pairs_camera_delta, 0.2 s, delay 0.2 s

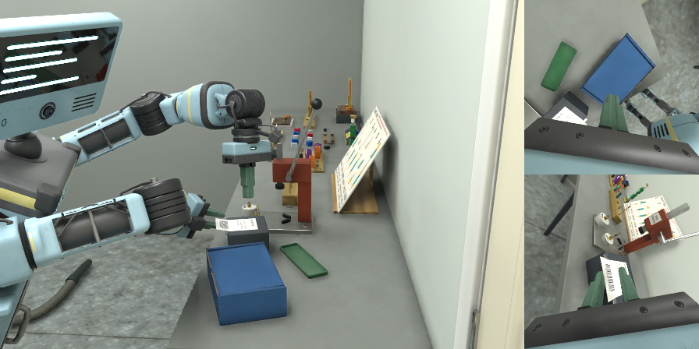R -125 125 1483, 66 16 73, 48 -85 -24, 26. L -33 43 1271, 3 99 12, -76 10 -65, 0. Base. Camera 687, -2 -95 -32

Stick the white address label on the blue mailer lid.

R: position x=+0 y=-1 z=+0 grip=-12 | L: position x=+0 y=+0 z=+0 grip=+1 | base forward=+0 left=+0 turn_left=+0.0
